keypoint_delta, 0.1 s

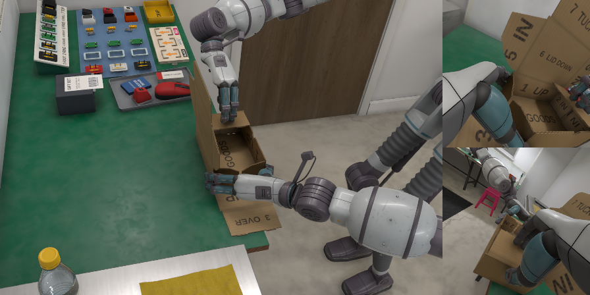R 63 831 1063, 7 96 -26, 21 -26 -94, 55, tips 22 20 153, 29 96 154, 6 96 154. L 100 897 880, -27 47 84, 95 1 30, 119, tips 21 24 146, 30 -143 144, 7 -141 150. Base. Camera 1731, 4 68 74, 100 -6 0

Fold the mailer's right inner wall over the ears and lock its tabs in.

R500501500501498496499501504t500501500i500500500m500499500 L500500500500500499500500500t500499500i500501500m500500500 B500500500
